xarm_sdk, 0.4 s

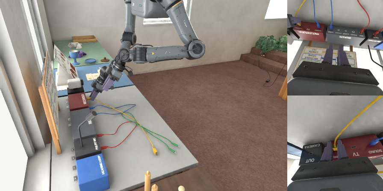R 434 34 48, 55 0 -83, -1 100 0, 19. L 376 280 237, 57 -5 -82, 9 100 0, 19. Base. Camera 534 1197 699, -34 -80 -49, -93 38 2
right.set_servo_cartesian([433.6, 33.8, 48.5, 179.9, 33.7, -179.8])
right.set_gripper_position(169)
left.set_servo_cartesian([375.6, 279.6, 236.9, -179.9, 34.7, 174.8])
left.set_gripper_position(169)
base.move(0.0, 0.0, 0.0)

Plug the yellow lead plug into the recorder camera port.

right.set_servo_cartesian([447.1, 33.2, 52.0, 180.3, 34.1, -179.6])
right.set_gripper_position(0)
left.set_servo_cartesian([376.5, 279.5, 237.2, -179.9, 34.7, 174.8])
base.move(0.2, 0.0, 0.0)
